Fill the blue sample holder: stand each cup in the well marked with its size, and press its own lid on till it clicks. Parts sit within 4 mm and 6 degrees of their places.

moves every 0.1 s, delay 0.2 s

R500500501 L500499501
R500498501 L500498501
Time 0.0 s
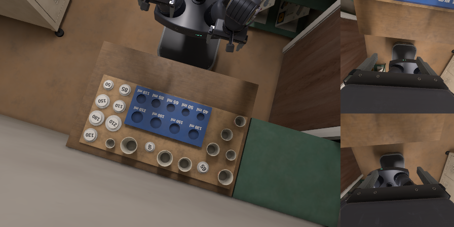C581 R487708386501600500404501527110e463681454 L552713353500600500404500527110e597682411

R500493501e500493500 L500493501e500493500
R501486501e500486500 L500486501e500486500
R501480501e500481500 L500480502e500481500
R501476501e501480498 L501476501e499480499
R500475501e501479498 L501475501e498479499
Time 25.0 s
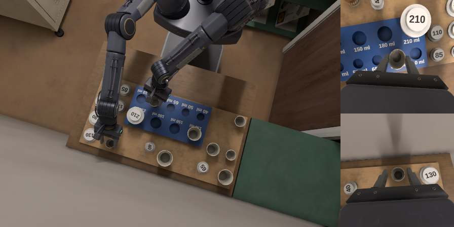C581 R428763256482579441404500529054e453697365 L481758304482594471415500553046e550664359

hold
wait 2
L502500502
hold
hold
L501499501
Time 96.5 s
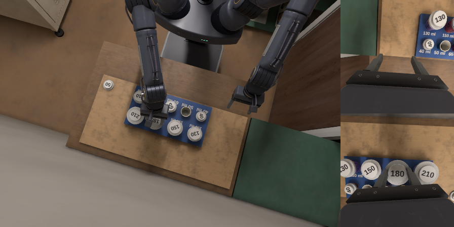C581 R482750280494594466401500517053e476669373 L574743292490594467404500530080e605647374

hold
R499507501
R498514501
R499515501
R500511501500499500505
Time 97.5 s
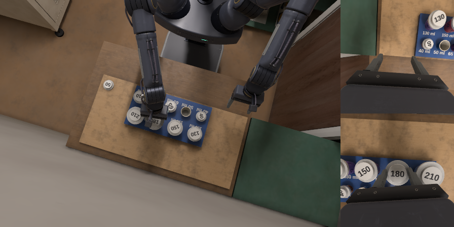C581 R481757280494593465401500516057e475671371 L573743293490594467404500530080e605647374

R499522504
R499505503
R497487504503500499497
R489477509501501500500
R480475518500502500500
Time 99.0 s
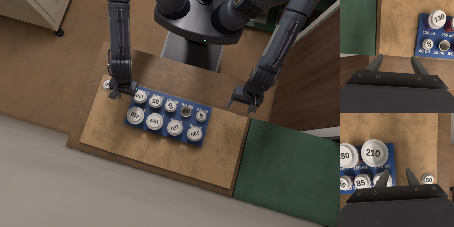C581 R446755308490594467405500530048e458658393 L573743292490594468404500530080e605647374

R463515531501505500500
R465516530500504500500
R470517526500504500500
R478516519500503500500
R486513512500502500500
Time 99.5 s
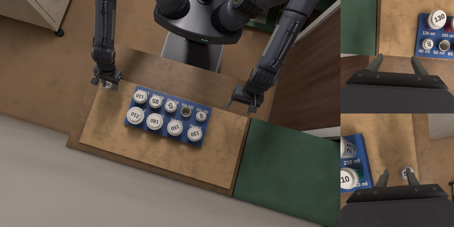C581 R426763324487594468408500538048e450657401 L573743292490594468404500530080e605647374

R494509506
R498505503500501500500
hold
R500500501
hold
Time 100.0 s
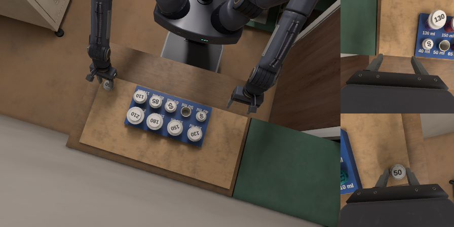C581 R421769328486594469409500541048e447659401 L573743292490594468404500530080e605647373

hold
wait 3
R502499500 L501499501
hold
hold
L501500501
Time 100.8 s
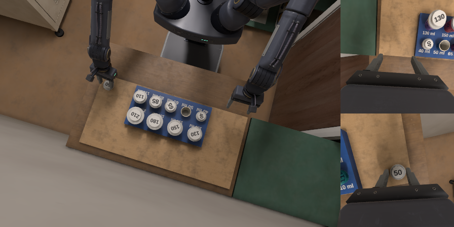C581 R421769328486594469409500541048e447659401 L573743292490594468404500530080e605647374

hold
R500500501500500500497
R500507502500500500496
R500513502
R500513502
R500509502
R500504501500501501497
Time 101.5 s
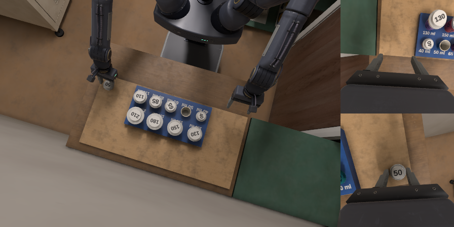C581 R421772329486594469409500541048e446661399 L573743292490594468404500530080e605647374

R500501501
R501500501500500500497
hold
R501499501500500500497
hold
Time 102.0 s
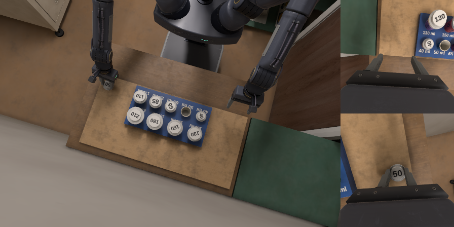C581 R421774329485594469409500542039e446662398 L573743292490594468404500530080e605647374

hold
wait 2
R500498501
R500492501
R502483500
R507473498499498500500
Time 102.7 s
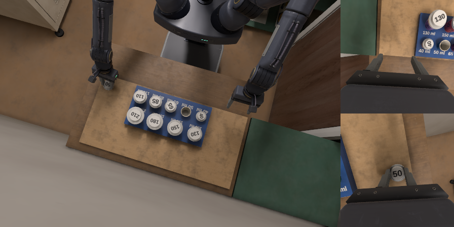C581 R421774329485594469409500542038e446662398 L573743292490594468404500530080e605647374

R514467495500497500500
R526467491500496500500
R538469487500495500500
R545476485500495500500
R547483483500495500500
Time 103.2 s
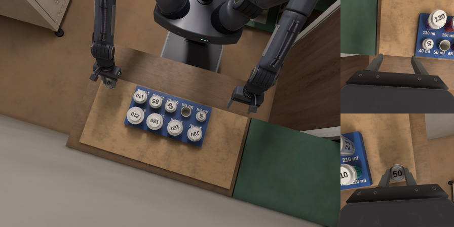C581 R430759326487594468407500537038e451656404 L573743292490594468404500530080e605647374

R550487482500494500500
R549490483500494500500
R551493482500495500500
R550495482500495500500
R551496482500494500500
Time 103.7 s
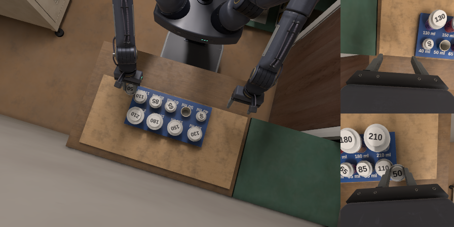C581 R456751316490594467404500527038e461652401 L573743292490594468404500530080e605647374

R551497482499494500500e516505483
R551498482499494500500 L500499501
R549499483500495500500
R550500482500495499500
R550502482500495499500
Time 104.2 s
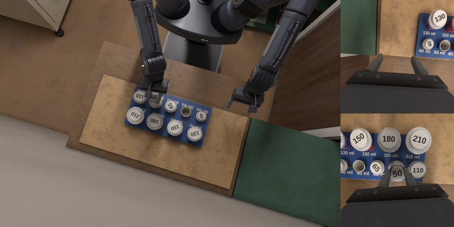C581 R484750305493594466401499517038e471654392 L574743292490594468404500530080e605647374

R550504482500494500500
R548506483499494500500
R541510486499495500500
R532513490500496500500
R518513494
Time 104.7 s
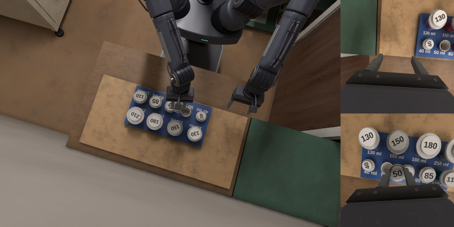C581 R511752295497594466400500507038e484659381 L574743292490594468404500530080e605647374

R508510498
R502505500499499500500
hold
R500500501
R500500501
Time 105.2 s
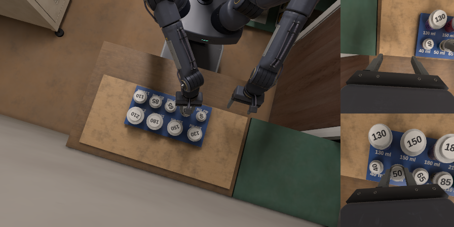C581 R518758292498594466400499504038e491664375 L574743292490594468404500530080e605647374

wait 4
R499499502
R498499502 L498499501
hold
hold
hold
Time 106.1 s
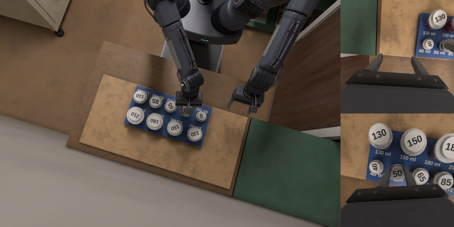C581 R518758293498594466400499503038e491664375 L573743292490594468404500530080e605647374

R499506500500500499500
R499513500 L500499502499500499500
R499513500
R500509501500500500505
R500511502
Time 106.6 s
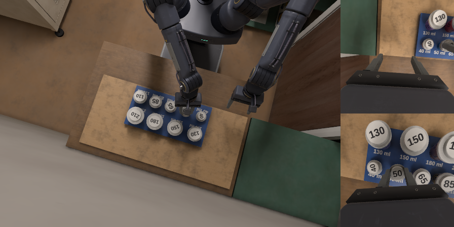C581 R518762292499594466400500503038e490666374 L573743292491594467404501530080e605647374

R499514502
R499519503
R498522503
R498523503
R498519504
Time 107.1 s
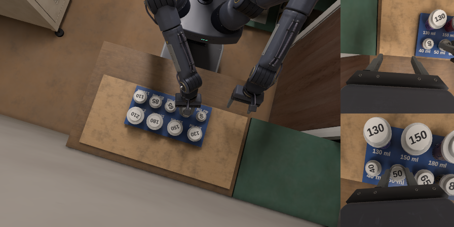C581 R518764292499593464400501504042e491667373 L573743293491594467404501530080e605647374

R498502505
R497484508502500500538 L499499499
R497473517
R498467527
R498467536
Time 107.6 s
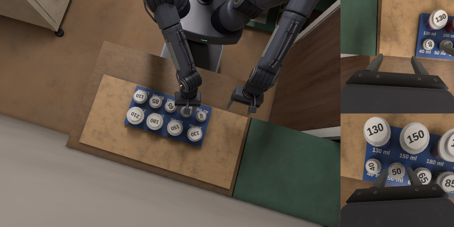C581 R517761294499594466400500504064e491665374 L573744292491594467404501529080e605647373

R496467540
R496467542
R496468542
R497471538
R498476531
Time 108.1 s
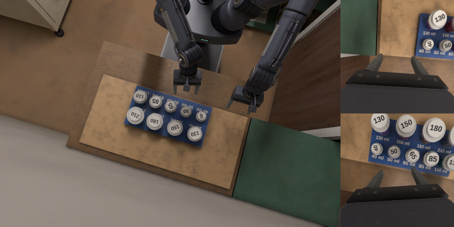C581 R516743314499594465400501503080e485651393 L573743292491594467404501530080e605647374

R498483521
R499490513
R499495508
hold
hold
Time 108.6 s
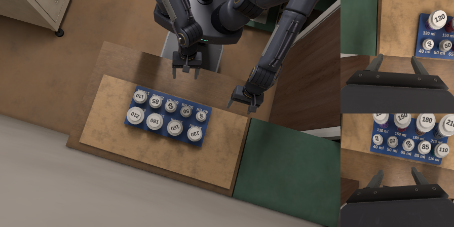C581 R515734326499594465400501503080e480644407 L573743292491594467404501530080e605647374

hold
hold
hold
hold
hold
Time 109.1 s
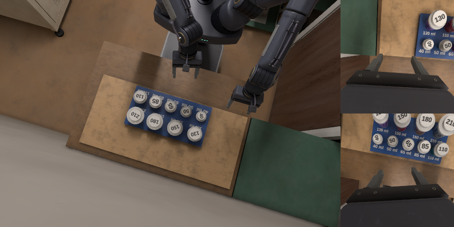C581 R515733326499594466400501503080e480644408 L573743292491594467404501530080e605647374

hold
hold
hold
hold
hold
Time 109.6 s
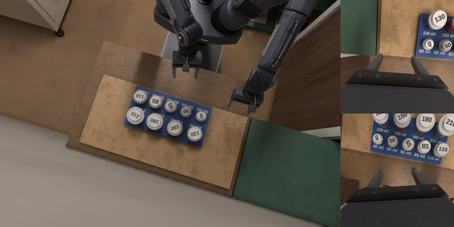C581 R515733326499594466400501503080e480644408 L573743292491594467404501530080e605647374

done
